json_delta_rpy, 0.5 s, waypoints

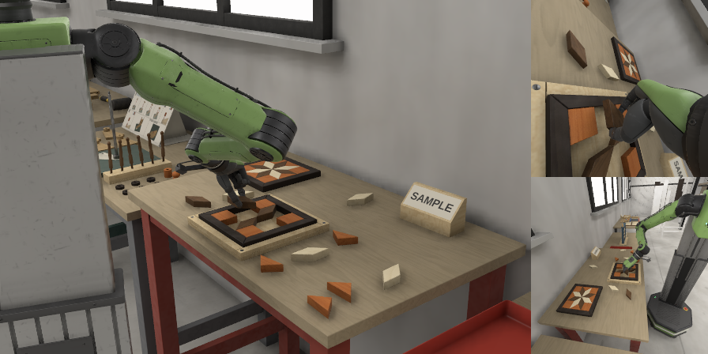R 318 -450 69, -13 -36 -92, 90 -43 4, 18, tips 16 24 124, 16 70 125, 7 45 63, -10 43 56. Base. Camera -1173 -157 683, 91 -22 -34, -25 -97 -4

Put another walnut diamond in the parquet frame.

{"arm": {"position": {"x": -1.9, "y": 0.5, "z": -2.0}, "rotation": {"roll": -0.2, "pitch": -0.2, "yaw": 0.0}, "grip": 0.03, "thumb": {"thumb_x": 0.6, "thumb_y": 15.3, "thumb_z": -4.4}, "index": {"index_x": 1.7, "index_y": -15.0, "index_z": -4.0}, "middle": {"middle_x": 0.0, "middle_y": 0.0, "middle_z": -0.1}, "ring": {"ring_x": 0.0, "ring_y": -0.8, "ring_z": 0.7}}, "base": {"forward": 0.0, "left": 0.0, "turn_left": -0.2}}
